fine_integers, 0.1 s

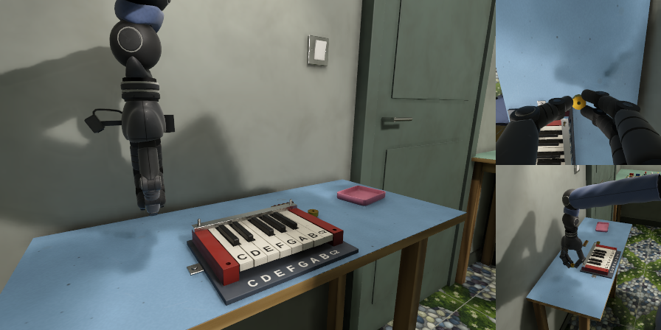R 626 -718 895, -1 0 -100, 6 -100 0, 12, tips 0 -20 176, 15 14 177, -15 15 178. Base. Camera 608 -241 1047, -33 -92 -20, -94 34 -1
62648,-71826,89524,31368,1018,-120,1241,0,-2040,17585,1517,1440,17749,-1517,1463,17768,0,0,0

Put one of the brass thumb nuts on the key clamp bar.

59415,-70847,89546,30765,6601,-163,0,0,-757,17109,1517,453,17359,-1517,427,17343,2,4,-1
